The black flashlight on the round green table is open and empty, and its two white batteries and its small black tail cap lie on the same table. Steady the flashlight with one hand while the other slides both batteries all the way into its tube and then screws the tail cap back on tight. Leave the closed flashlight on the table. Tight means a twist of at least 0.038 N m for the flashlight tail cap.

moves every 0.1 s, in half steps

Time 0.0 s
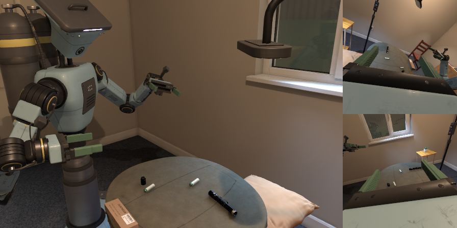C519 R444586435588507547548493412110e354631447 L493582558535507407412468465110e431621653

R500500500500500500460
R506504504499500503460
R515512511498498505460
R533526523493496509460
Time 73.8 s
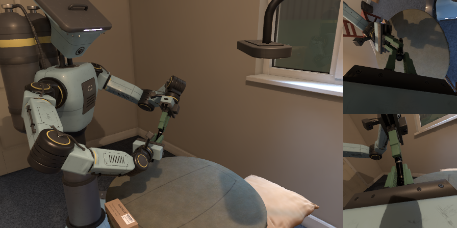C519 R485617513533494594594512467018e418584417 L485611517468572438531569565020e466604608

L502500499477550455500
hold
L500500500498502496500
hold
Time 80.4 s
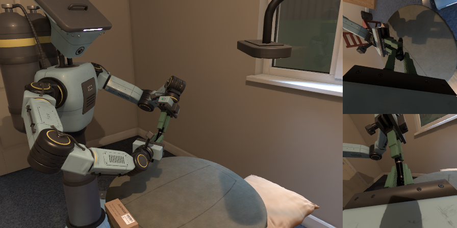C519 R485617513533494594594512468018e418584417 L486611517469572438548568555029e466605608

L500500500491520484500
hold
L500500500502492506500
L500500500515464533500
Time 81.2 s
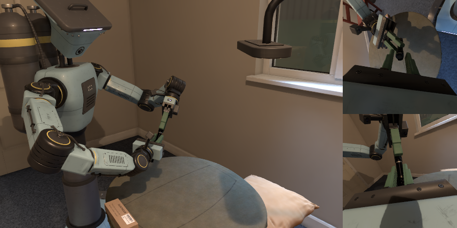C519 R485617513533494594594512468018e418584417 L486611517469572438485561578030e466605607

L500500500536414576500
L502498499536414576500
L500500500537414575500
L500500500537414575500e497506493
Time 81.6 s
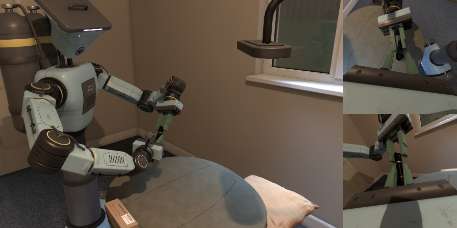C519 R485617513533494594594512468018e418584417 L486611517469572438418513556030e465605607

L500500500537412575500
L500500500537414575500
L500500500536414576500
L500500500536414576500
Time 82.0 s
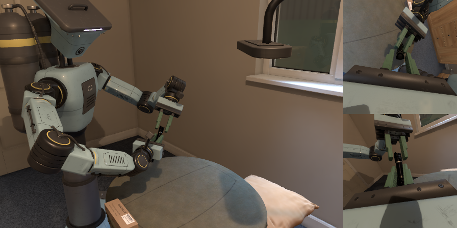C519 R485617513533494594594512468018e418584417 L486611517469572438411455492030e465606606

L500500500537414575500e495508493
L500500500538412577500
L499502498538412577500
L500500500537414575500
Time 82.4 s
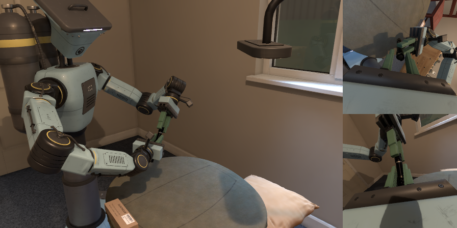C519 R485617513533494594594512468018e418584417 L486612516469572438472431434030e464608605

L500500500537414575500
R500500500 L500500500538412577500e494508492
L500500500537414575500
L498500501537414575500
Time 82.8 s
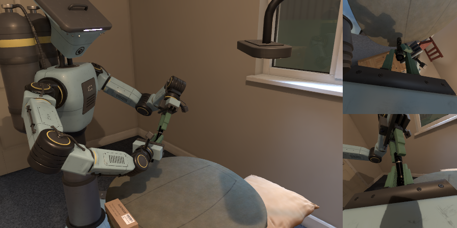C519 R485617513533494594594512468018e418584417 L486611516469572438552459426030e463609603

L498500501537414575500
L500500500536414576500e493510488
L500500500534418573496
L500500500523448545500
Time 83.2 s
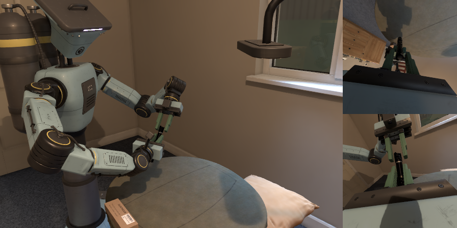C519 R485617513533494594594512468018e418584417 L486611517469572438594516471026e462611601

L500500500509482516496
hold
L500500500500500500496
hold
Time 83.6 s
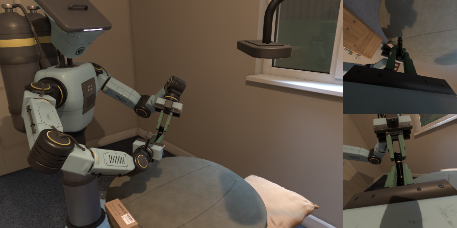C519 R485617513533494594594512467018e418584417 L486611517469572438595524480020e462611601

L500500500500500500496
hold
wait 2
L499500498485536469500
L499500498470572437500
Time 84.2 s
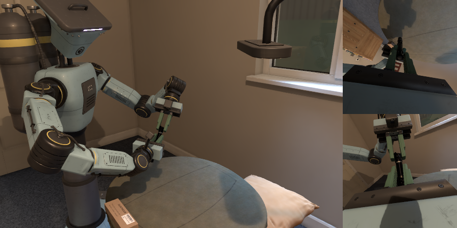C519 R485617513533494594594512467018e418584417 L486611517469572438594515470020e462610601

L500500500463584425500
L500500500463586425500
L500500500462586423500e502498506
L500500500462586423500
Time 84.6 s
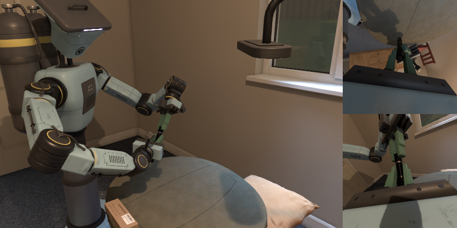C519 R485617513533494594594512468018e418584417 L486611517468572438549457424020e464609603

L500500500463586425500
L500500500463586425500
L500500500460586423500
L500500500460586423500
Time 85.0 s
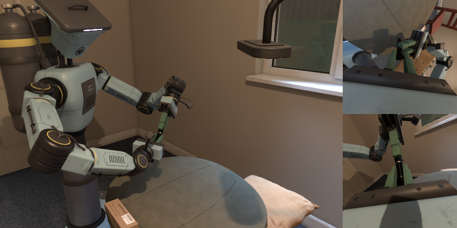C519 R485617513533494594594512468018e418584417 L486612517469572438468431435020e464607605

L500500500463586425500e501500502
L500500500463586425500
L500500500463586425500
L500500500463586425500
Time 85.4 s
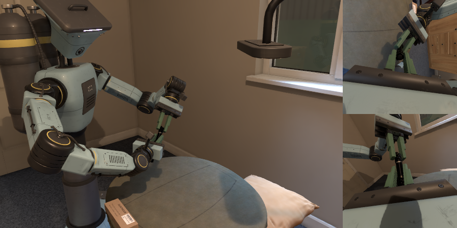C519 R485617513533494594594512468018e418584417 L486611516469572438410456494020e465607606

L500500500463586425500
L500500500463586425500
L501502502462586423500
L501500502462586423500e498500501
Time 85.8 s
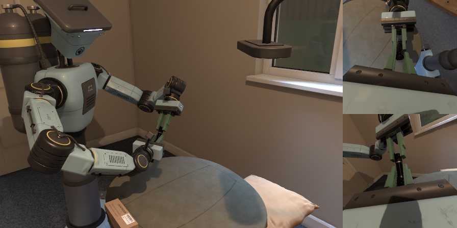C519 R485617513533494594594512468018e418584417 L485612516468572438419514558020e466605607

L502500499464586422500
L502500499464584422500
L502502499462586423500
L500500500462586423500
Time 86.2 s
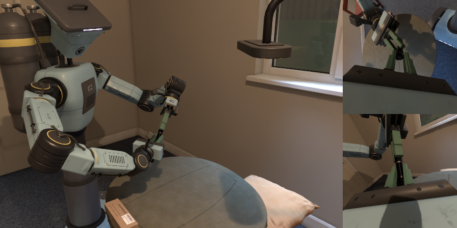C519 R485617513533494594594512467018e418584417 L485612516469572438489562578020e466605607

L500500500463586425500
L500500500465580430510e500502500
L502500499477550455500
L500500500491518482500
